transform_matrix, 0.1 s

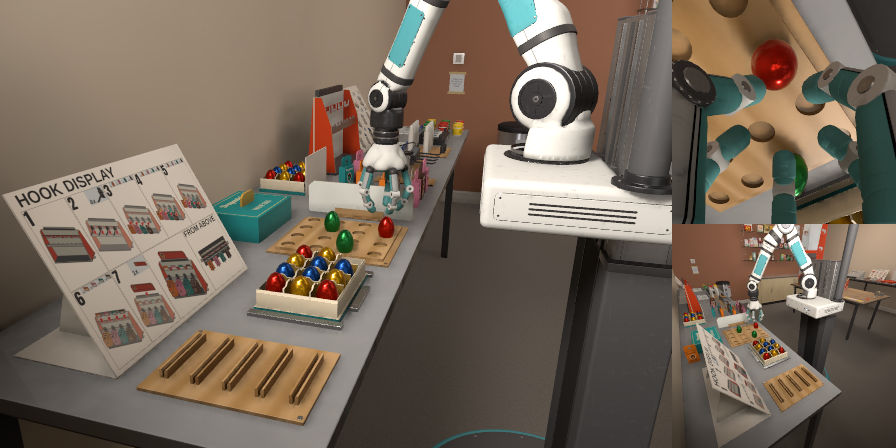R 389 -197 100, 0 1 -100, 2 100 1, 51, tips 0 -33 146, 32 -10 147, 20 27 147, -20 27 147, -32 -10 147. Base. Camera 170 1031 467, 25 -91 -32, -96 -27 1
matrix: -1.000 0.022 -0.002 0.389 0.022 1.000 0.009 -0.197 0.002 0.009 -1.000 0.100; gripper: 0.051; thumb: 0.000 -0.033 0.146; index: 0.032 -0.010 0.147; middle: 0.020 0.027 0.147; ring: -0.020 0.027 0.147; little: -0.032 -0.010 0.147
base: 0.000 0.000 0.000

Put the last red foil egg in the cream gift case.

matrix: -1.000 0.021 -0.005 0.384 0.021 1.000 0.000 -0.215 0.005 0.000 -1.000 0.090; little: -0.032 -0.011 0.147
